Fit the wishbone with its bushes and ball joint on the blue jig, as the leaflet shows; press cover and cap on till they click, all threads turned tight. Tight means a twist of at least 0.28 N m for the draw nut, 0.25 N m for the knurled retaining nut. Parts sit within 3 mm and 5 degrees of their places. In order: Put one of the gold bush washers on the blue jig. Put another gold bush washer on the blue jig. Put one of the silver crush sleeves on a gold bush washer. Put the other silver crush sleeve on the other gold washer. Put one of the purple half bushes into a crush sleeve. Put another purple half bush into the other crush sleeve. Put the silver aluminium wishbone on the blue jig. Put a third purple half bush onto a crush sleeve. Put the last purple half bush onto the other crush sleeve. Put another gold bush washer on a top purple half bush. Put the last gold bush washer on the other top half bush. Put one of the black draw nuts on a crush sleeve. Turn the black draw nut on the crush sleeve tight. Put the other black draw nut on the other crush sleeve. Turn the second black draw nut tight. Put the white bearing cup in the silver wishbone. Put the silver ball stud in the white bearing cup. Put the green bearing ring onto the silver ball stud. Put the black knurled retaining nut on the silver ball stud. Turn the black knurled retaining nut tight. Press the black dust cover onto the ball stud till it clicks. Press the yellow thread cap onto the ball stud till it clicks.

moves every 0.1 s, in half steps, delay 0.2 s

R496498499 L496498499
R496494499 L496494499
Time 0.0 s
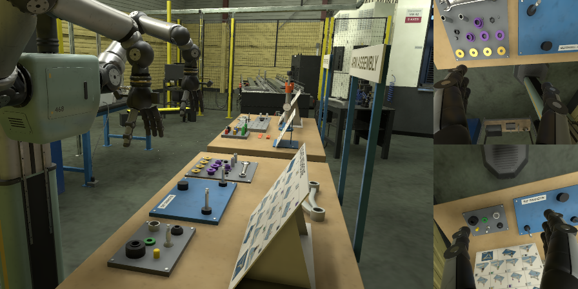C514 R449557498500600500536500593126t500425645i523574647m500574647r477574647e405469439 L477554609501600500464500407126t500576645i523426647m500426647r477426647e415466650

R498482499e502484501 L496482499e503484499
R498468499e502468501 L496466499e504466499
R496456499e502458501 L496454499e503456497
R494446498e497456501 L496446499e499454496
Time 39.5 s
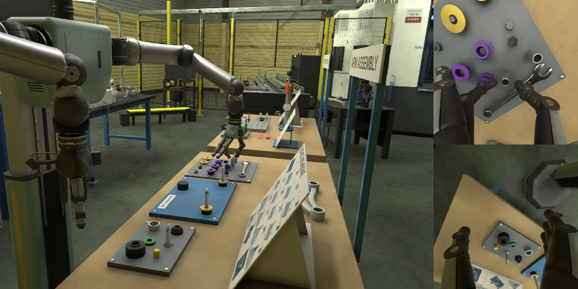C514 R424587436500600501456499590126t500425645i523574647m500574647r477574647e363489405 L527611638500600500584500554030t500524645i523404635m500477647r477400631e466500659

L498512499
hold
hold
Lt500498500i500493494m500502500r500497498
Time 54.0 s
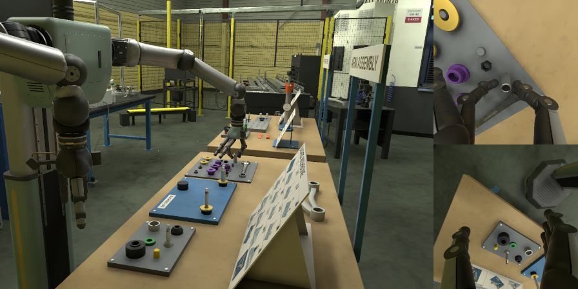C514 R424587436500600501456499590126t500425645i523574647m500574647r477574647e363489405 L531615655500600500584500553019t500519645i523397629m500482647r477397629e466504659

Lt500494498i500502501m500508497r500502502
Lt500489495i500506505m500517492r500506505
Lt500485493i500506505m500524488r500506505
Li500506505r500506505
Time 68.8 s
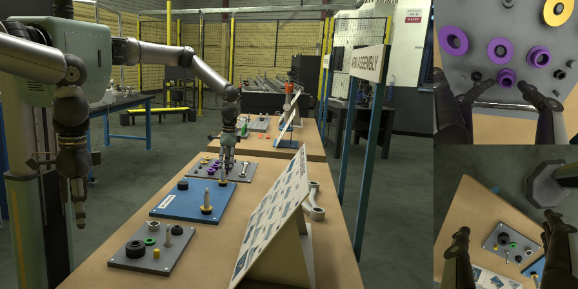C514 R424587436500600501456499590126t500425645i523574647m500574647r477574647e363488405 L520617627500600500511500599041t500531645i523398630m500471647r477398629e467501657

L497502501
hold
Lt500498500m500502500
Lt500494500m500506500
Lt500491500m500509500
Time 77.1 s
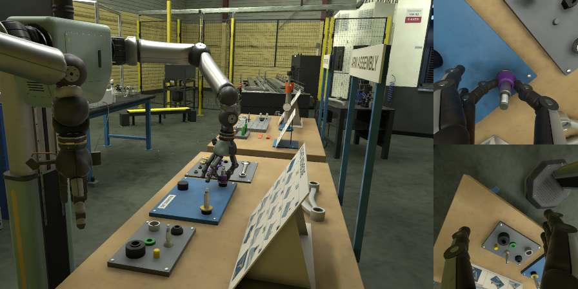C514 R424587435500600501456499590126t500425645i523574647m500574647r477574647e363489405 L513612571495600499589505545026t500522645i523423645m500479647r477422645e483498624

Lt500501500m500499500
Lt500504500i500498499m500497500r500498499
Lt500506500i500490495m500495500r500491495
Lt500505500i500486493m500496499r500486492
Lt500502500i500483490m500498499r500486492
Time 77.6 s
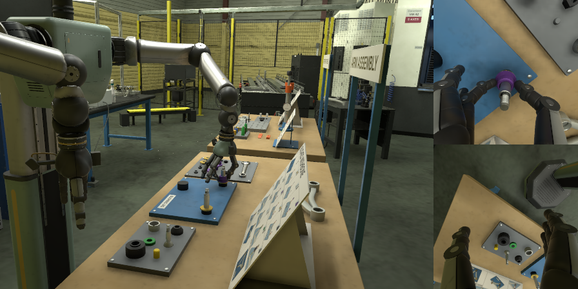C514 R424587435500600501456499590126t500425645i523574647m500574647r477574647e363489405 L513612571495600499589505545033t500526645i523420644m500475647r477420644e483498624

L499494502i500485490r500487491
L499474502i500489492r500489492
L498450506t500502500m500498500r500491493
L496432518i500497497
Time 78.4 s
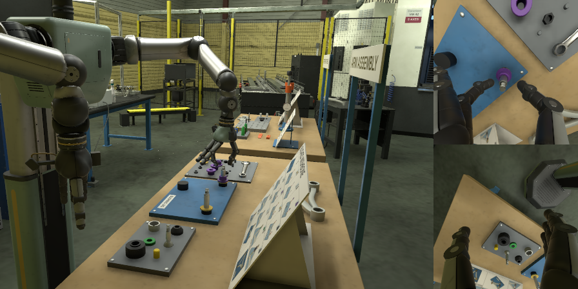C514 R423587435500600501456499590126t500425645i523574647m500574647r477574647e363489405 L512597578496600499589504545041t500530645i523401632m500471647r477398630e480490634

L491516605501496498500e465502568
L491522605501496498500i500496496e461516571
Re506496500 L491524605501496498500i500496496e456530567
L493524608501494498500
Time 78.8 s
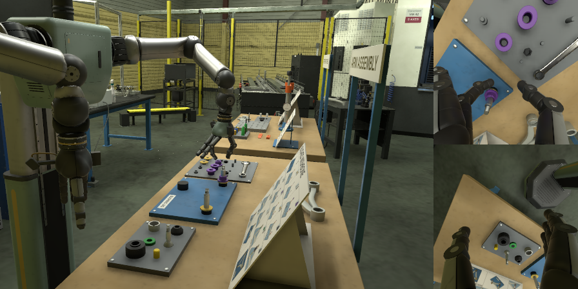C514 R424587436500600501456499590126t500425645i523574647m500574647r477574647e363488405 L511600600497600499588503548041t500530645i523401632m500471647r477398629e472491651

L491524607
L491520605501496498500e455520554
L490522605501496498500e453522547
L491522595501496498500
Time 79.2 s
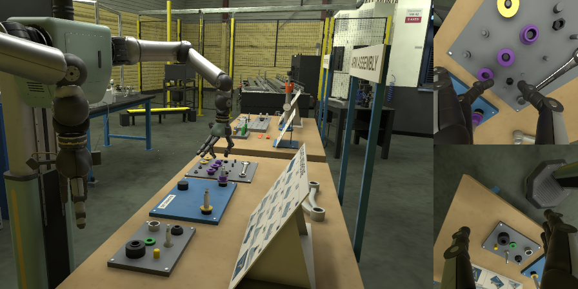C514 R424587436500600501456499590126t500425645i523574647m500574647r477574647e363489405 L510605624498600499586502551041t500530645i523400632m500471647r477398629e461496664

L495522579501496496500
L494526551
L497526525
L499518508
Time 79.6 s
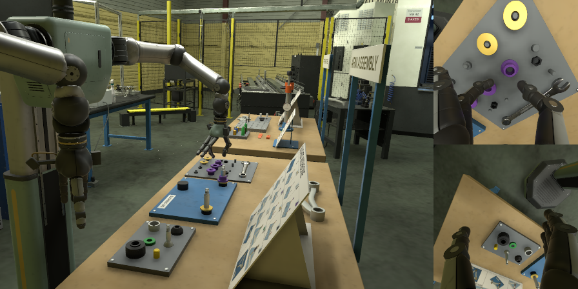C514 R424587436500600501456500590126t500425645i523574647m500574647r477574647e363488405 L510610641500600499585500553041t500530645i523400632m500471647r477398629e454499671

L497508501
L497502501
hold
hold
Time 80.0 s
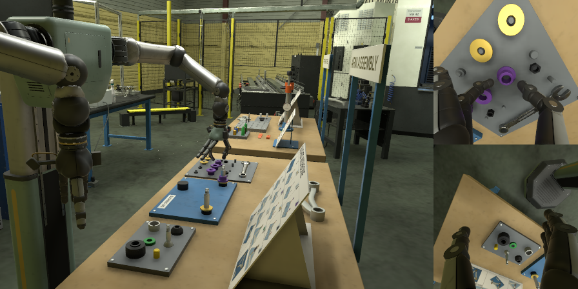C514 R424587436500600501456499590126t500425645i523574647m500574647r477574647e363488405 L510614642500600500585500553041t500530645i523400632m500471647r477398629e454500671

hold
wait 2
L497498497
hold
hold
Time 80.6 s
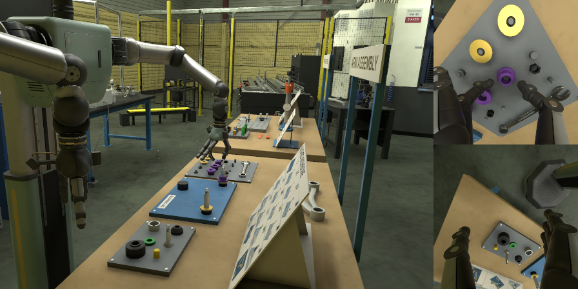C514 R424587436500600501456499590126t500425645i523574647m500574647r477574647e363488405 L510614642500600500585500553041t500530645i523400632m500471647r477398629e454500671

L498498499
hold
hold
L498498499
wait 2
L499508502
L499520504
L499524504
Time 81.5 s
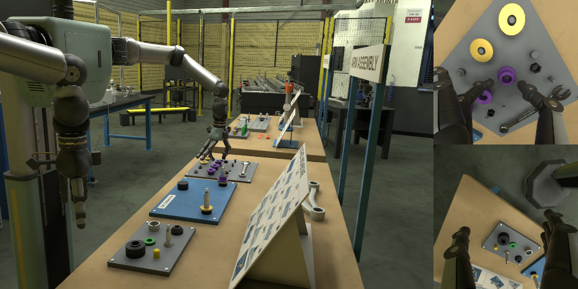C514 R424587436500600501456499590126t500425645i523574647m500574647r477574647e363488405 L510614642500600500585500553041t500530645i523400632m500471647r477398629e455500670

L499518502
L498510499
hold
hold
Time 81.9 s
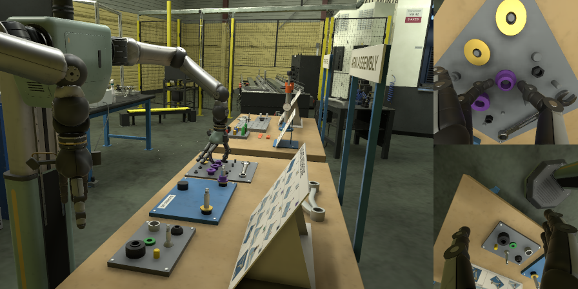C514 R424587436500600501456499590126t500425645i523574647m500574647r477574647e363488405 L510619642500600500585500553041t500530645i523400632m500471647r477398629e456502669

Lt500498500i500497497m500502500
Lt500495500m500505500
Lt500491500m500508500
Lt500495500m500505500
Lt500495500m500505500
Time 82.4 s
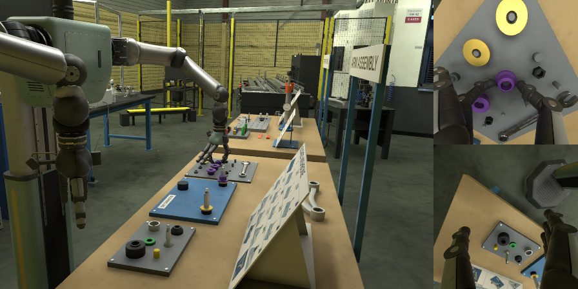C514 R424587436500600501456499590126t500425645i523574647m500574647r477574647e363488405 L510619642500600500585500553033t500526645i523401632m500476647r477398629e456502669

Lm500502500
Lt500494498i500497498m500509497r500502501
Lt500488496i500501500m500518493r500506505
Lt500484494i500504503m500524490r500506505
Li500506505r500506505
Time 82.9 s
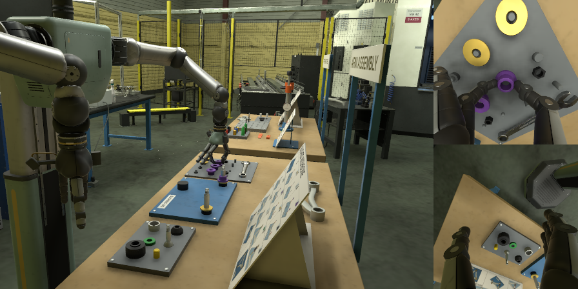C514 R424587436500600501456499590126t500425645i523574647m500574647r477574647e363488405 L510619642500600500585500553025t500522645i523401632m500479646r477400631e456502669

Li500506505m500525490r500506505
Li500507505r500507505
Lr500507504
L498494499i500505503r500507504
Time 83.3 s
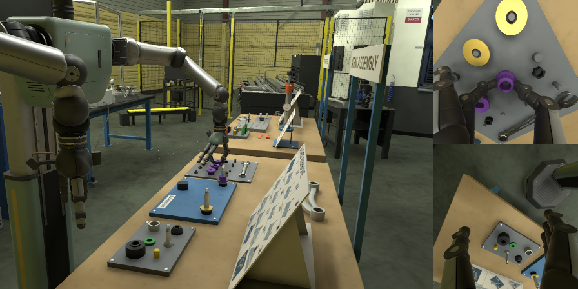C514 R424587436500600501456499590126t500425645i523574647m500574647r477574647e363488405 L510619642500600500585500553024t500521644i523408638m500479647r477407637e456502669

L498476499i500505503m500525489r500507504
L499454497i500505503r500507504
L497436486i500505503r500507504
L494432470
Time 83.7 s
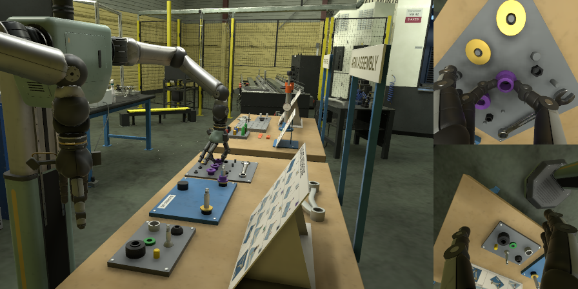C514 R424587436500600501456499590126t500425645i523574647m500574647r477574647e363488405 L510614642500600500585500553024t500521644i523414641m500479647r477416642e454500670

Re504498501 L493444442e515480488
L493462421
L494474406502502501500
L492482399
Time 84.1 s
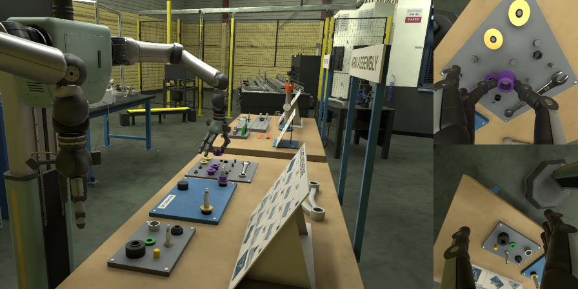C514 R423587436500600501456499590126t500425645i523574647m500574647r477574647e363488405 L509602631501600500585500553024t500521644i523417643m500479647r477421645e455496670

L490484399499502502500
L490482399500504500500
L490482399e550490439
L490482399e550490433
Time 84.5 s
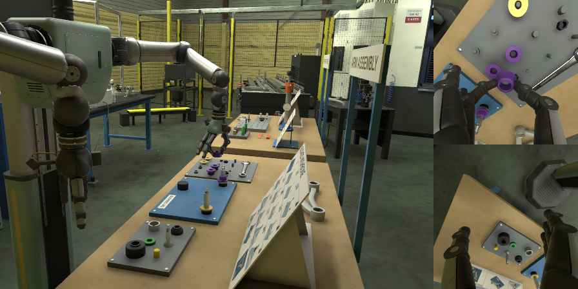C514 R424587436500600501456499590126t500425645i523574647m500574647r477574647e363488405 L507598608500600500586500551024t500521644i523417643m500479647r477421645e465495660

L492482399497502501500e546490432
L491482397
L492484399500502500500
L492482399500504500500
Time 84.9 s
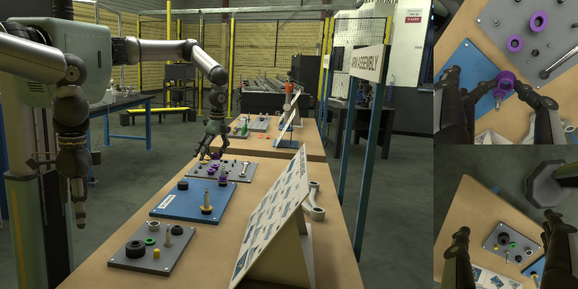C514 R424587435500600501456499590126t500425645i523574647m500574647r477574647e363488405 L505595586500600500586500550024t500521644i523417643m500479647r477421645e475493646

L491482401
L492482399e530492411
L491482397499502497500e526480405
L491482401e519472401
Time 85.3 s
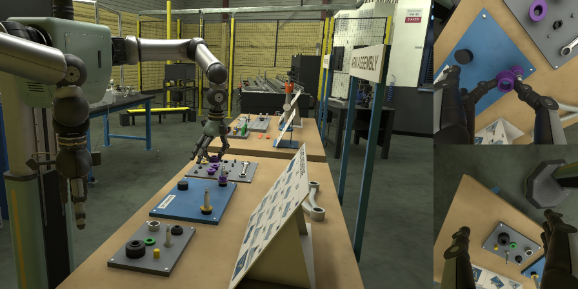C514 R424587435500600501456499590126t500425645i523574647m500574647r477574647e363488405 L503591563499600500587501549024t500521644i523417643m500479647r477421645e482492628

Re504504499 L493484402500502500500e514482399
L493482402500502500500
L492482399498504499500
L491482401e496488401
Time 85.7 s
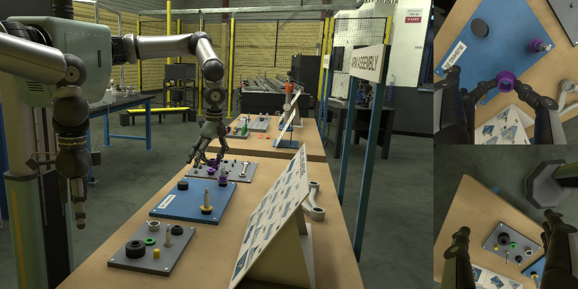C514 R423588435500600501456499590126t500425645i523574647m500574647r477574647e363489405 L501588541500600500588500547024t500521644i523417643m500479647r477421645e485487607

L492482399e488478393
L493482402501502498500e481484393
L493482408
L493484419498502499500
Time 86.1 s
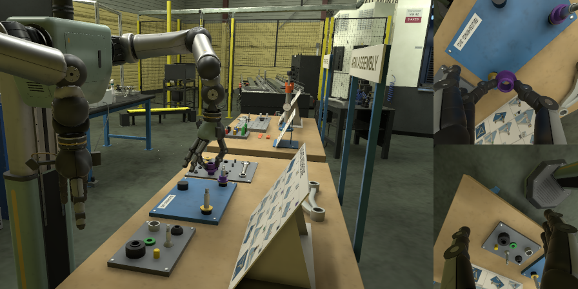C514 R423587435500600501456499590126t500425645i523574647m500574647r477574647e363489405 L499585518500600501589500546024t500521644i523417643m500479647r477421645e483484585

L495496443
L497508467
L498514487
L497516497
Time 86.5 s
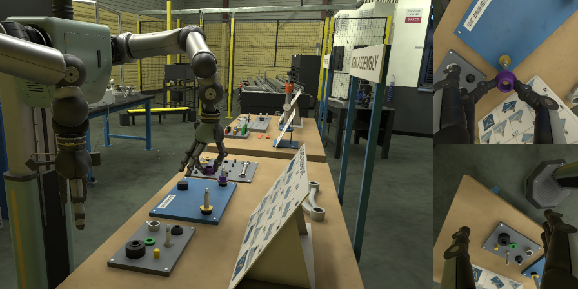C514 R423587435500600501456499590126t500425645i523574647m500574647r477574647e363489405 L498584504499600500589500545024t500521644i523417643m500479647r477421645e479486572

L497512501
hold
hold
hold
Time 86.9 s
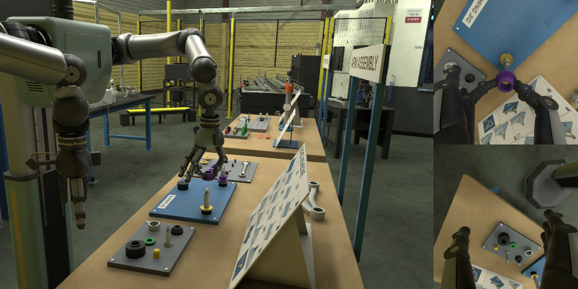C514 R424587435500600501456499590126t500425645i523574647m500574647r477574647e363489405 L498587503500600500589500545024t500521644i523417643m500479647r477421645e479488570

L499498504
hold
L499498508
Lt500486495i500501500m500526488r500501500
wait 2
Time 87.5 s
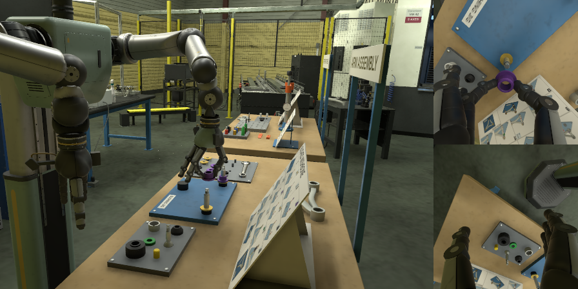C514 R424587435500600501456499590126t500425645i523574647m500574647r477574647e363489405 L498587504500600500589500545024t500521644i523417643m500479647r477421645e479487571

Li500503501r500501500
hold
Li500504501
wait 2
L496518511499500502500
L493536519499500504500
